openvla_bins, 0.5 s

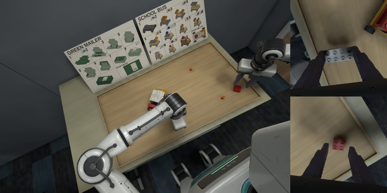R 499 -66 751, 17 39 90, 92 27 -29, 46. L 147 127 727, 17 39 90, -30 -85 43, 63. Base. Camera 811, -17 -39 -90

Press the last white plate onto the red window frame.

128 128 128 128 128 128 91 91 89 103 115 101 66 105 128 128 128
